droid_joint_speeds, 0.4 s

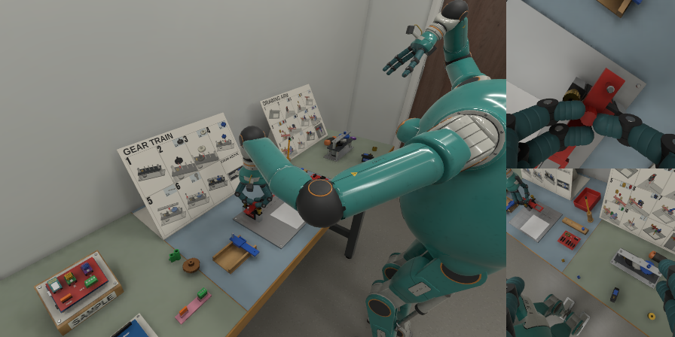R joints 66 91 13 136 -56 90 -48, 287 -199 405, 45 44 -78, 61 -79 -9, 126, tips 0 -75 146, 12 74 147, -12 74 147. L joints 49 71 -31 94 -102 96 58, 469 399 59, -1 0 -100, 87 50 -1, 2, tips 0 11 129, 12 -13 131, -12 -4 129. Torso joints 466. Base. Camera 30 897 589, 57 -64 -51, -76 -65 -2

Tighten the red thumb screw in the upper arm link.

[0.00, 0.00, -0.01, 0.00, 0.00, 0.00, 0.00, 0.00, 0.000, 0.000, 0.000, 0.000, 0.000, 0.000, 0.000, 0.000, 0.000, 0.01, 0.07, -0.07, 0.05, 0.06, -0.06, -2.05, 1.00, 0.000, -0.006, -0.004, 0.000, 0.008, -0.003, 0.000, 0.003, -0.002, 0.001, 0.000, 0.000, 0.000]
